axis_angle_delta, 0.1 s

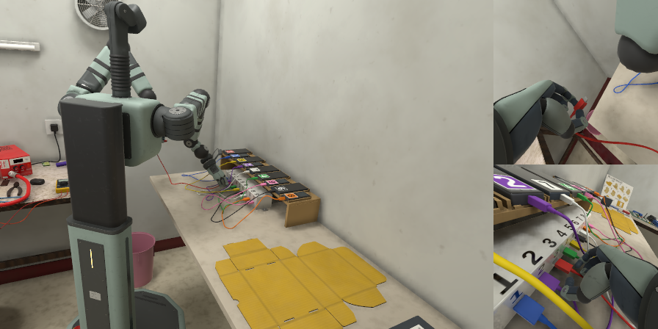R 420 -293 22, 31 -35 -88, -74 -67 1, 12, tips 14 22 91, 14 57 92, 5 37 62, -9 34 55. L 381 19 201, 4 -11 -99, -94 -35 0, 2, tips 15 -28 90, 16 -47 91, 5 -38 52, -9 -36 47. Base. Camera -958 -711 647, 92 22 -33, 25 -96 8

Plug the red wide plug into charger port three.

right position: 0.0 0.0 0.0; gripper: 0.9; thumb: 0.0 0.3 0.0; index: 0.0 -0.4 0.0; middle: 0.0 0.0 0.0; ring: 0.1 0.0 -0.1
left position: 0.0 0.0 0.0; gripper: 0.0; thumb: 0.1 -0.9 -0.4; index: 0.2 1.0 -0.7; middle: 0.0 0.0 0.0; ring: 0.0 0.0 0.0
